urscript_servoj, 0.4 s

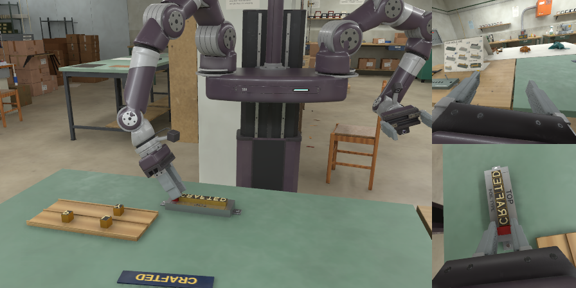R joints 34 31 79 48 44 46 28, 375 -265 893, 10 53 -84, 99 -17 1, 29. L joints 107 57 38 113 -103 -79 134, 226 374 1034, 100 1 -7, -1 -95 -31, 94. Torso joints 847. Base. Camera 1263 -89 1312, -95 -8 -31, -8 100 0
servoj([0.5864, 0.5450, 1.3763, 0.8379, 0.7698, 0.7963, 0.4862]) # right
rq_move(177) # right
servoj([1.8686, 1.0025, 0.6675, 1.9651, -1.7906, -1.3732, 2.3425]) # left
rq_move(0) # left
set_torso([0.847])
set_base([0.000, 0.000, 0.0000])

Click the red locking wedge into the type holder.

servoj([0.5844, 0.5788, 1.3698, 0.8181, 0.7754, 0.7890, 0.4808]) # right
rq_move(255) # right
servoj([1.8663, 1.0007, 0.6687, 1.9674, -1.7879, -1.3736, 2.3401]) # left
set_base([0.000, 0.000, 0.0005])
